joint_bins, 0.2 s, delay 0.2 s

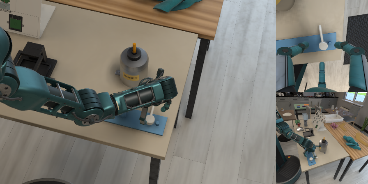R joints 9 30 57 39 -96 77, 532 2 850, 1 0 -100, 9 -100 0, 81, tips 0 -50 152, 42 24 153, -42 24 153. Torso joints 772. Base. Camera 39 -687 2275, 29 46 -84, 85 -52 1

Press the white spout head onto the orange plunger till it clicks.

128 129 126 127 128 126 142 128 128 128 128 128 128 128 128 128 128 128 128 128
